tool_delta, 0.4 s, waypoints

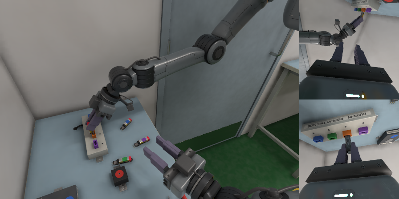R -206 457 435, -56 80 -24, 39 0 -92, 16. L 19 373 279, -70 0 71, -71 12 -70, 36. Base. Camera 547, 1 61 79, 100 -2 0

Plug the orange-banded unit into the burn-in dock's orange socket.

R498500498499502499485 L500500500500500500500 B500500500
